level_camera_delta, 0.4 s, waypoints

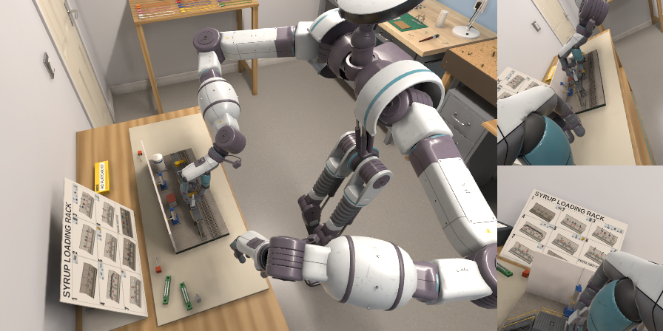R -207 959 725, -17 94 -30, -93 -25 -26, 0, tips 21 43 153, 24 74 155, 9 54 85. L 10 877 433, 0 100 0, 68 0 -73, 51, tips 22 -22 153, 30 -93 155, 6 -94 155. Base. Camera 1958, -1 74 68, 100 1 0

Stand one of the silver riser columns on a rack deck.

R500506500501499501499t500504499i501496499m500501499 L500500500t500501500m500500500 B500500500
